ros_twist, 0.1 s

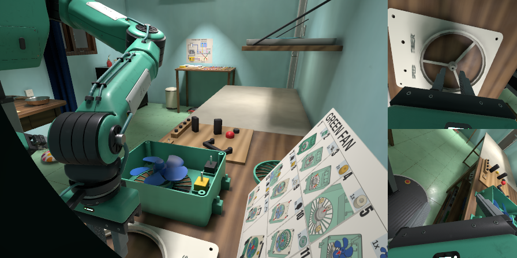R 268 -5 863, -13 81 -57, 60 52 61, 110. L 606 -92 825, 0 0 -100, -98 -19 0, 32. Base. Camera 864 -256 1153, -46 81 -37, 87 49 -1

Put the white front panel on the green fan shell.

right_twist: {linear: {x: 0.000, y: 0.000, z: 0.000}, angular: {x: 0.00, y: 0.00, z: 0.00}}
right_gripper: {position: 0.110}
left_twist: {linear: {x: -0.003, y: -0.003, z: -0.003}, angular: {x: -0.02, y: -0.01, z: 0.00}}
left_gripper: {position: 0.032}
cmd_vel: {linear: {x: 0.000, y: 0.000}, angular: {z: 0.00}}
